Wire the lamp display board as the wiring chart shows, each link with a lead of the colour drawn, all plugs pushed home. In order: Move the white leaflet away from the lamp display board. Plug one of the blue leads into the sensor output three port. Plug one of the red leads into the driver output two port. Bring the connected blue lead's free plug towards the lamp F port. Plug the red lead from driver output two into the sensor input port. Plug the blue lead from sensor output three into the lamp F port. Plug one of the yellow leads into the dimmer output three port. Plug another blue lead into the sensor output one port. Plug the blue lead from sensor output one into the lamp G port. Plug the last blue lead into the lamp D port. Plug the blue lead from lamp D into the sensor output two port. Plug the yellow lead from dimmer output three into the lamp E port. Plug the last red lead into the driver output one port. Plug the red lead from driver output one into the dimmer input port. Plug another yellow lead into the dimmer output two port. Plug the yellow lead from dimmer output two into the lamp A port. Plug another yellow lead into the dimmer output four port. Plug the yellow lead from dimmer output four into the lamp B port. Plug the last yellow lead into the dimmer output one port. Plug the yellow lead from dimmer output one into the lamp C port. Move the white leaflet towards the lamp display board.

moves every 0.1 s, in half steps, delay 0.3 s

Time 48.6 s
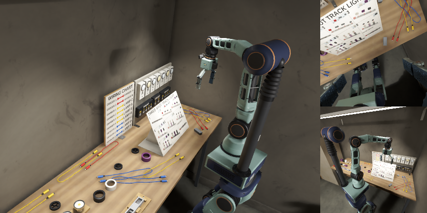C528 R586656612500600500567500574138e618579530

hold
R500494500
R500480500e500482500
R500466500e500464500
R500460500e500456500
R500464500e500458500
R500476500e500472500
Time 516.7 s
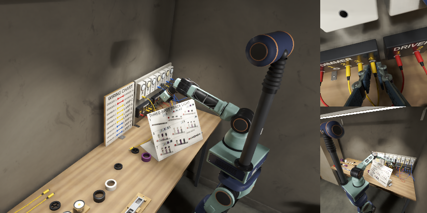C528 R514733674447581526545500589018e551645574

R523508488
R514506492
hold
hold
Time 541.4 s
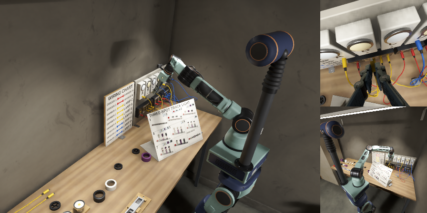C528 R510694657463591520547500588011e549622556

hold
hold
hold
R500502502
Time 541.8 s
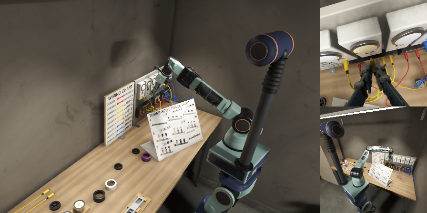C528 R508696656463591520547500588011e548623556

R495502503
R493502505
R493502503
R493502503
R493500505
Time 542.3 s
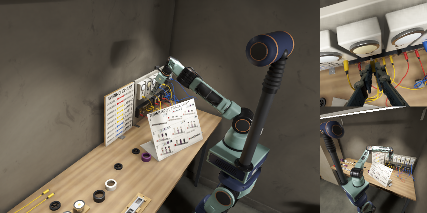C528 R507696657463591520547500588011e548624557

R493500505
R493500503
R491500502
R489500504
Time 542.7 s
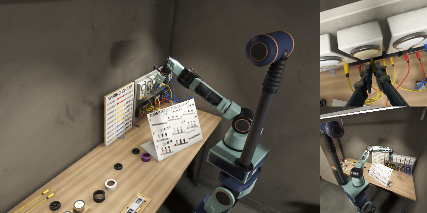C528 R506696658463591520547500588011e548625558

hold
R491500502
hold
hold
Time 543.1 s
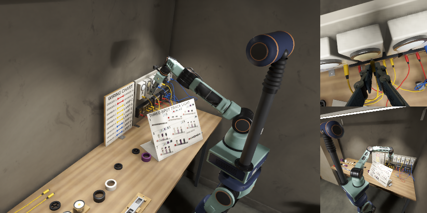C528 R505696658464591519547500588011e549626559

hold
R489502504502498502500
R484502507501498504500
R480502508
R478500510
R475500512
R478500510
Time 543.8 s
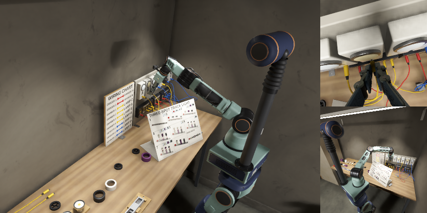C528 R504696659463591519546500589011e549626560

hold
hold
R484502507
R491502502503500505514
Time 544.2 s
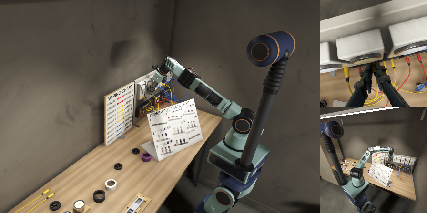C528 R503696659464592518546501589011e549627562

R493502503
hold
hold
R502496500
